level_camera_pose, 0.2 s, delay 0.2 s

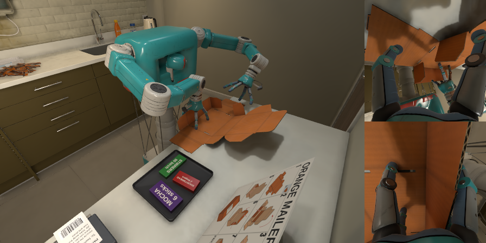R 49 561 807, -4 100 3, -7 -3 100, 126, tips 0 -73 123, 72 0 123, 0 72 123, -73 0 123. L 287 488 914, -52 82 -25, 60 15 -79, 126, tips 0 94 108, 63 0 124, 0 -95 109, -96 0 109. Base. Camera 1377, -2 58 81, 100 3 0
R512640452496600503493497600126t500500500i500500500m500500500r500500500 L572622478448582475560515421126t500500500i500500500m500500500r500500500 B500500500

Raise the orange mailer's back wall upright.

R512642452495600505493494600117t500505501i501500500m500501500r503500501 L572631475428568485552537423126t500501500i494500500m500500499
